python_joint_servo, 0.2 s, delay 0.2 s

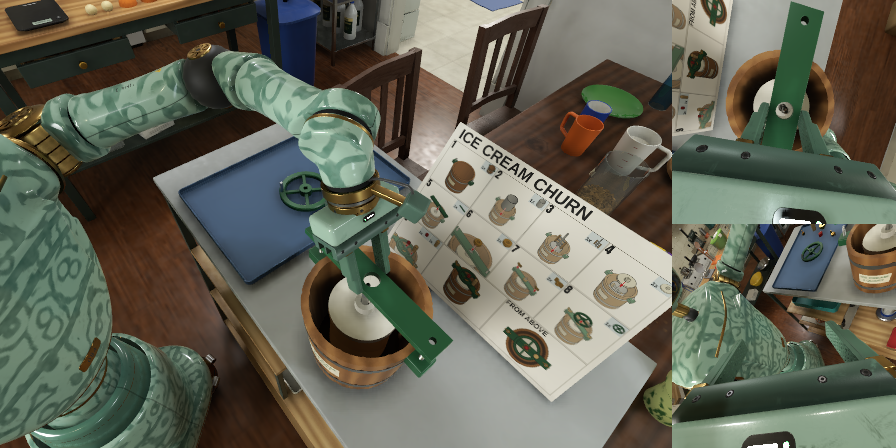R joints 85 58 -26 113 -77 112 -37, 355 -191 347, -15 82 -55, 93 -7 -37, 110. L joints 120 21 -92 67 -105 96 -26, 639 84 236, 26 -26 -93, -69 -72 0, 42. Torso joints 265. Base. Camera 607 -191 686, -4 62 -78, 99 11 4
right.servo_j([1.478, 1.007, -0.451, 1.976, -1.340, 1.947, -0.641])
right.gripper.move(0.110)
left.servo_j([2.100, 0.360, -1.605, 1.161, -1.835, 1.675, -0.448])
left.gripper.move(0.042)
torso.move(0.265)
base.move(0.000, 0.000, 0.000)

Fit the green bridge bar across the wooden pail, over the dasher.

left.servo_j([2.039, 0.390, -1.606, 1.237, -1.859, 1.605, -0.380])
left.gripper.move(0.032)
